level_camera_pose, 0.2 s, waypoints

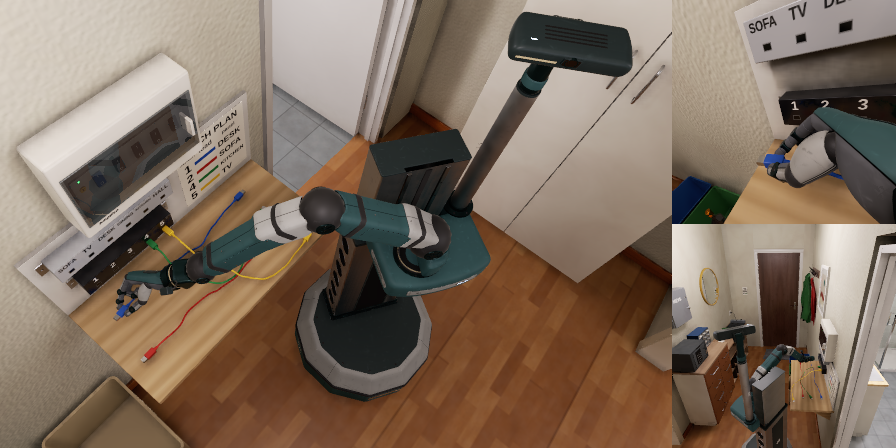R -399 1272 431, -48 60 -64, -80 0 60, 4, tips 16 33 124, 17 58 126, 6 45 63. Base. Camera 1373, 9 87 48, 99 -11 0
R400818358452560436420500560004t500500500i500500500m500500500 B500500500

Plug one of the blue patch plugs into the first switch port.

R407812354455563436418500558000t502525490i503475488
